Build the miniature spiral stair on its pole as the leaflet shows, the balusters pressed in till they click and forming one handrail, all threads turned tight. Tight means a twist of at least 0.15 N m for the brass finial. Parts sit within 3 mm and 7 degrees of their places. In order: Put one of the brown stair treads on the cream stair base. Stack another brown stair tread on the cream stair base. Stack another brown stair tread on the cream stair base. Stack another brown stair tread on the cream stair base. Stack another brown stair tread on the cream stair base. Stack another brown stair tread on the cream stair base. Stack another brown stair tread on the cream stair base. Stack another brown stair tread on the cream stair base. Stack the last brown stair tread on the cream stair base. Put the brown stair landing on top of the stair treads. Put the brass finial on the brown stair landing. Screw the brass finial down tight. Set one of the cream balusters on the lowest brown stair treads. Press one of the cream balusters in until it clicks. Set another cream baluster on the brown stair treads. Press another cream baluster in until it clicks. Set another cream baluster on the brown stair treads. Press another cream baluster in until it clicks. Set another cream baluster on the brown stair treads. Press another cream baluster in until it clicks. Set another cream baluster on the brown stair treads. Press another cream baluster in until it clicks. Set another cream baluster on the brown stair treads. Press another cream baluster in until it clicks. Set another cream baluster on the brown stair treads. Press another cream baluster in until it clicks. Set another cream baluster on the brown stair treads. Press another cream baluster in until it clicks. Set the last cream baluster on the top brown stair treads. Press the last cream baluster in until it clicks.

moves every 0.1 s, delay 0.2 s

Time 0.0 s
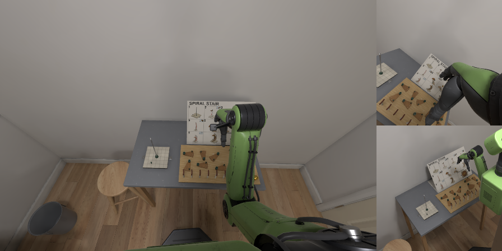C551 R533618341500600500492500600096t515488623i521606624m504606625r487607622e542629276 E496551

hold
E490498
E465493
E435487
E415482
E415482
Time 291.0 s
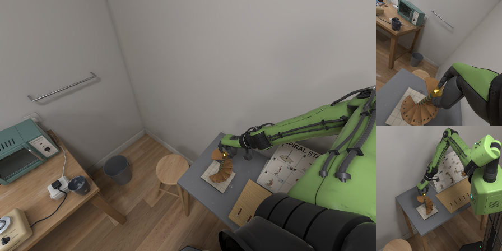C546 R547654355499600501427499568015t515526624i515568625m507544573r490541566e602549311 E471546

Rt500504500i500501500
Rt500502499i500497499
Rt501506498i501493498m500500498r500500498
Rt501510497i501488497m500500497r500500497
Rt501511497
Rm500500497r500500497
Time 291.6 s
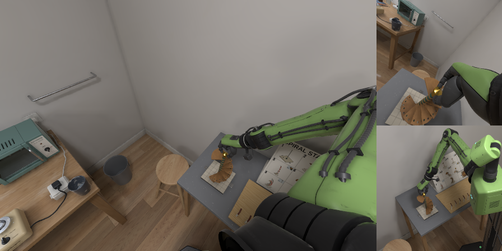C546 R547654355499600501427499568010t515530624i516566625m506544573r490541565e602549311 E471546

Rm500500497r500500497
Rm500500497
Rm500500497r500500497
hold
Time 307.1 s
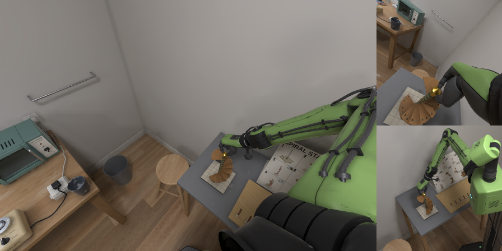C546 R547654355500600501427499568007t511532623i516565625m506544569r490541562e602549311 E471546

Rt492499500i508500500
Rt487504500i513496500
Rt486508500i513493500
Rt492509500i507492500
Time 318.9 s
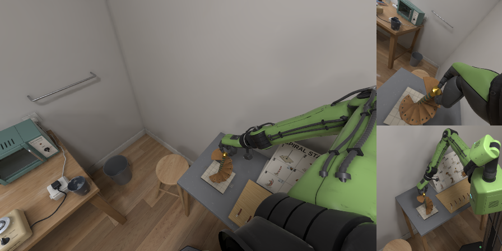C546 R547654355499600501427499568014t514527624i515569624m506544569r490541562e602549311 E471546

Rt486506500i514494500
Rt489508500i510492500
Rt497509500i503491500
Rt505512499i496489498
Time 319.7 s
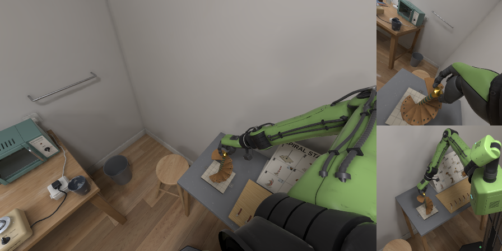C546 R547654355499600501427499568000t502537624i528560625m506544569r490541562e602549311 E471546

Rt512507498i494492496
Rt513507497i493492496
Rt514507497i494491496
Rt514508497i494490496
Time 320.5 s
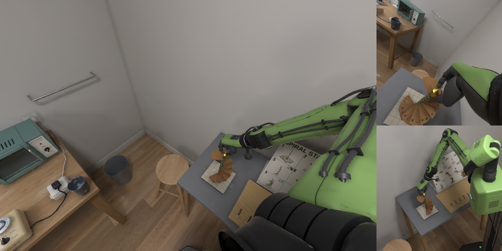C546 R547654355500600502427499568003t508536623i517563625m506544569r490541562e602549311 E471546

Rt506490501
Rt499496500i504504500
Rt491500500i510500500
Rt486505500i514495500
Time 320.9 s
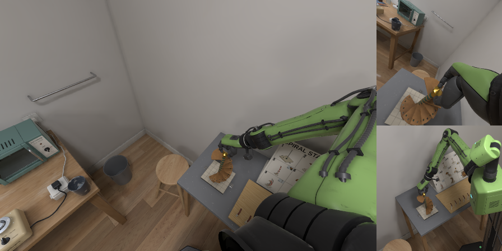C546 R547654355499600501427499568014t515527624i515569625m506544569r490541562e602549312 E471546

Rt487507500i513493500
Rt494509500i506492500
Rt502511500i498490499
Rt509513499i493487497
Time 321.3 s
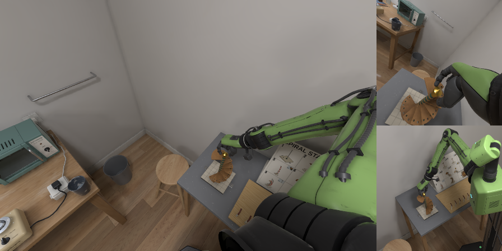C546 R547654355499600501427499568008t500531624i531564625m506544569r490541562e602549311 E471546

Rt511508499
Ri495491497
Rt511506499i495492497
Rt511507499i494492497
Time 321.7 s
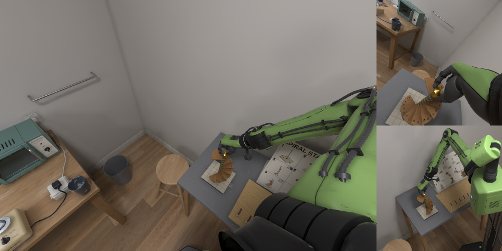C546 R547654355499600501427499568000t502537624i528559625m506544569r490541562e602549311 E471546

Rt512507498i493492496
Rt514507498i493492496
Rt514508497i494490496
Rt514508497i495489496
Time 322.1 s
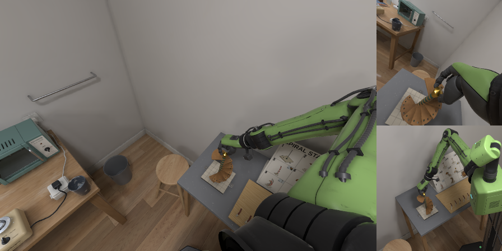C546 R547654355499600501427499568002t503536623i524562625m506544569r490541562e602549311 E471546

Rt513509497i496489496
Rt508495501i496502500
Rt507493501i498504500
Rt506491501i499507500
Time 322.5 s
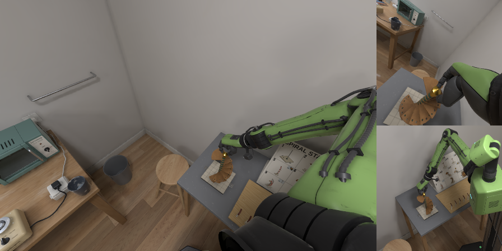C546 R547654355500600502427499568004t509535623i516563625m506544569r490541562e602549310 E471546

Rt501495500i502504500
Rt493498500i507501500
Rt487503500i512497500
Rt486507500i514493500
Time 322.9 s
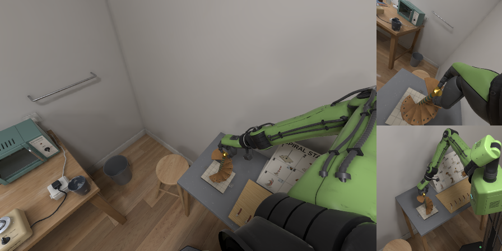C546 R547654355500600501427499568015t514527624i516570625m506544569r490541562e602549312 E471546

Rt490508500i509492500
Rt499510500i502491499
Rt507512499i495489497
Rt510513498i493488496
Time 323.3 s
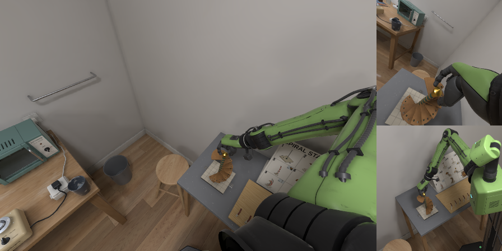C546 R547654355499600501427499568003t499534624i531561625m506544569r490541562e602549311 E471546

Rt510507499i494491497
Rt511506499
Ri494492497
Rt512506498
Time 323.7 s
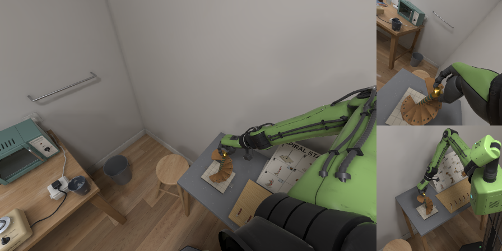C546 R547654355499600501427499568000t502537624i527560625m506544569r490541562e602549311 E471546

Rt513507498i493492497
Rt514508497i494491496
Rt514508497i494490496
Rt513509497i496489496
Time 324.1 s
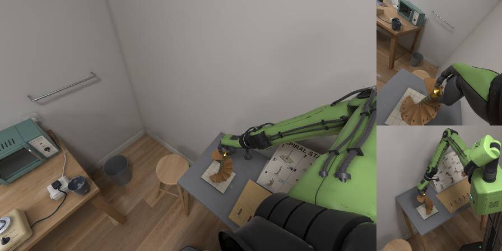C546 R547654355500600501427499568003t505535623i521563625m506544569r490541562e602549311 E471546

hold
Rt507494501i498503500
Rt506490501i499506500
Ri500506500
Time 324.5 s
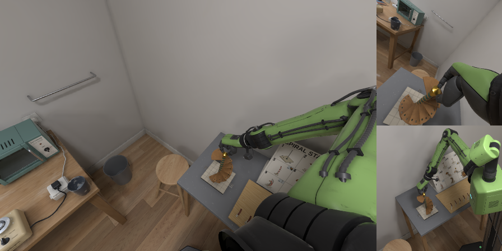C546 R547654355500600502427499568004t509535623i516564625m506544569r490541562e602549311 E471546

Rt498496500i505503500
Rt489501500i510499500
Rt485506500i513495500
Rt487507500i511493500
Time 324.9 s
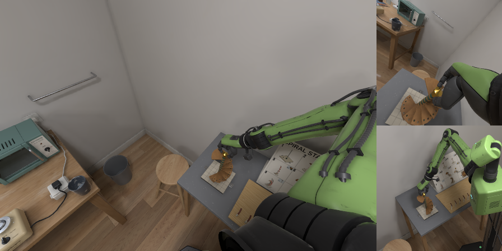C546 R547654355500600501427499568015t510526624i520569625m506544569r490541562e602549312 E471546

Rt496509500i505492500
Rt505511500i498489499
Rt510513499i494487497
Rt511508499i494490497
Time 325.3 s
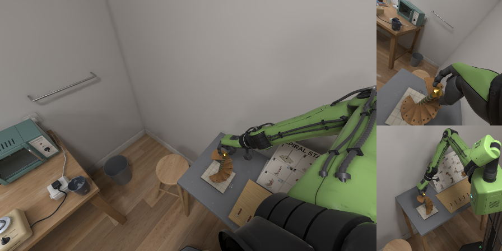C546 R547654355499600501427499568001t501536624i530560625m506544569r490541562e602549311 E471546

hold
Rt510506499i494492497
Rt511507498i494492496
Rt512507498i493492496
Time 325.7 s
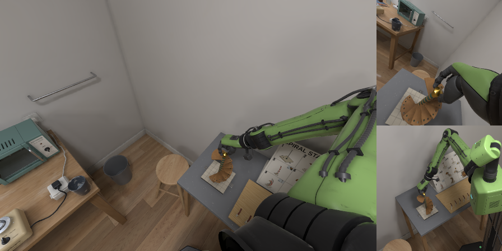C546 R547654355499600501427499568000t502536624i528560625m506544569r490541562e602549311 E471546

Rt514508497i493492496
Rt514508497i493490496
Rt514509497i495489496
Rt513509497i497489496
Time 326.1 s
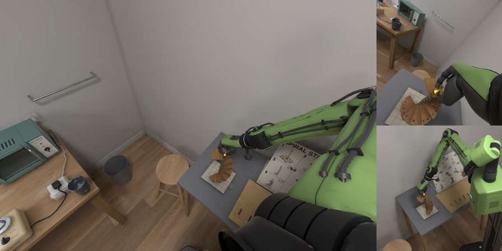C546 R547654355500600501427499568004t506535623i520564625m506544569r490541562e602549311 E471546

Rt507495501i497502500
Rt506492501i498505500
Rt505491501i499506500
Rt500495500i503504500
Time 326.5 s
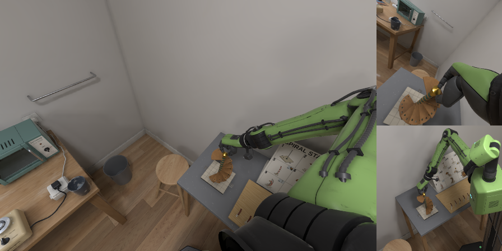C546 R547654355499600501427499568011t513529624i515567625m506544569r490541562e602549311 E471546

Rt492499500i509500500
Rt486504500i513496500
Rt486507500i513493500
Rt492509500i507492500
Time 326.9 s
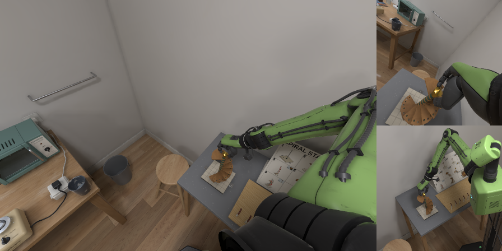C546 R547654355499600501427499568013t504528624i526567625m506544569r490541562e602549311 E471546

Rt501510500i500491499
Rt509513499i495488497
Rt510512498i493488496
Rt510507499i494491497
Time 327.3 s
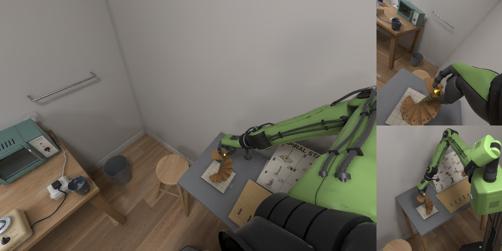C546 R547654355500600501427499568000t501537624i529560625m506544569r490541562e602549311 E471546

Rt510506499
Rt512506499i495492497
Rt512507498i494492496
Rt513507498i493492497
Rt514508497i493491496
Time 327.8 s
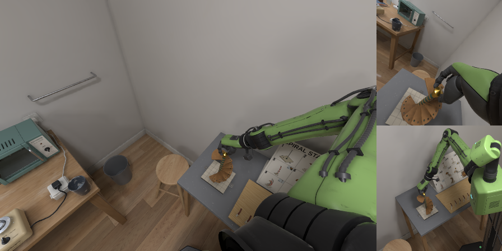C546 R547654355499600501427499568001t502536624i526561625m506544569r490541562e602549311 E471546

Rt514508497
Rt513509497i496489496
Ri498489497
Rt507493501i498503500
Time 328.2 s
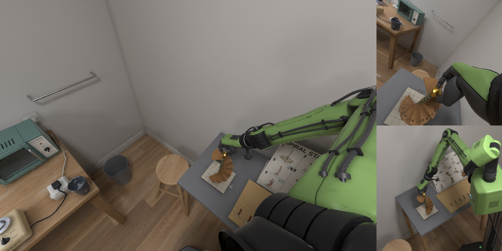C546 R547654355500600501427499568004t508535623i518564625m506544569r490541562e602549311 E471546

Rt506490501i500507500
Rt504491501i501507500
Rt496497500i506503500
Rt488502500i511498500
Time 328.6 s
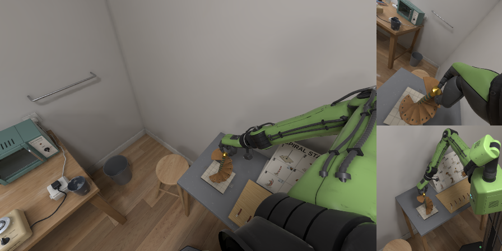C546 R547654355499600501427499568013t514528624i515568625m506544569r490541562e602549311 E471546

Rt486506500i514494500
Rt489508500i510492500
Rt497509500i503491500
Rt505511499i496489498
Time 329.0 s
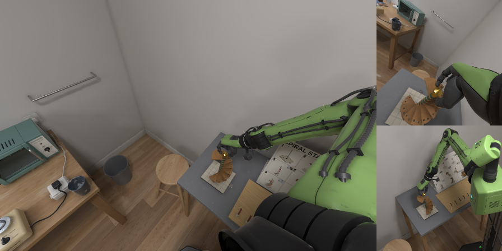C546 R547654355499600501427499568010t502530624i528566625m506544569r490541562e602549311 E471546

Rt510513499i493487497
Rt511507499i494491497
hold
Rt511506499i495492497
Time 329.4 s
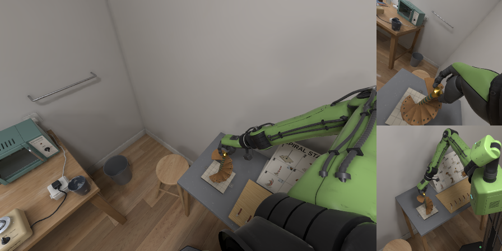C546 R547654355499600501427499568000t502537624i528560625m506544569r490541562e602549311 E471546

Rt511507498i494492496
Rt513507498i494492496
Rt514508497i493491496
Rt514508497i494490496
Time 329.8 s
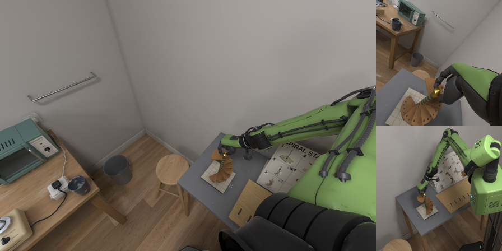C546 R547654355499600501427499568002t503536623i525562625m506544569r490541562e602549311 E471546

Rt514509497i495489496
Ri497489497
Rt507495501i497502500
Rt506491501i499506500
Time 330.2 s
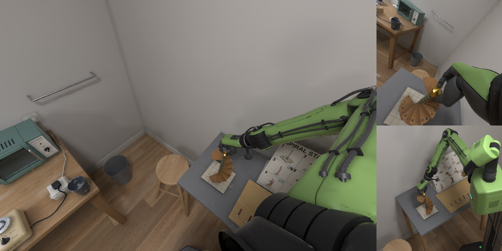C546 R547654355500600501427499568003t508535623i517563625m506544569r490541562e602549311 E471546

Rt505490501i500507500
Rt499495500i504504500
Rt491500500i510500500
Rt486505500i514495500
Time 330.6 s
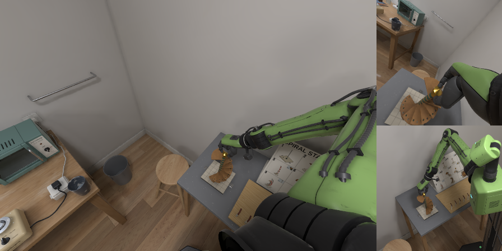C546 R547654355499600501427499568015t514527624i515569625m506544569r490541562e602549312 E471546

Rt486508500i512493500
Rt494509500i506492500
Rt503511500i498490499
Rt510513499i494487497
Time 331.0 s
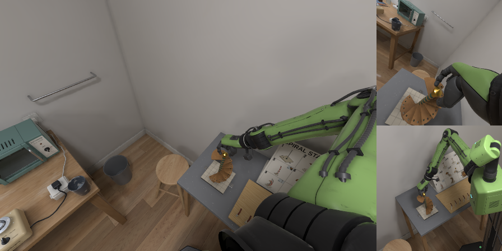C546 R547654355499600501427499568006t499533624i531563625m506544569r490541562e602549311 E471546

Rt512508499i494490497
hold
Ri494492497
Rt511507499
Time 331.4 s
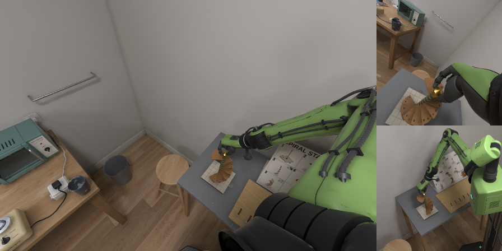C546 R547654355499600501427499568000t503537624i528560625m506544569r490541562e602549311 E471546

Rt512507498i493492496
Rt514507497i494492496
Rt515508497i494491496
Ri495489496
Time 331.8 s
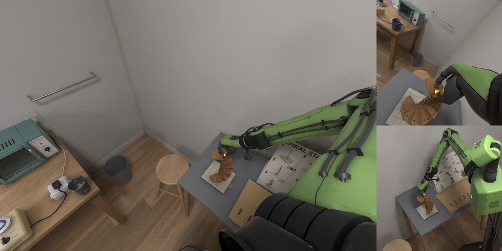C546 R547654355500600501427499568002t503536624i524562625m506544569r490541562e602549311 E471546

Rt513509497i496489496
Rt508496501i496501500
Rt507493501i498504500
Rt506491501i499506500
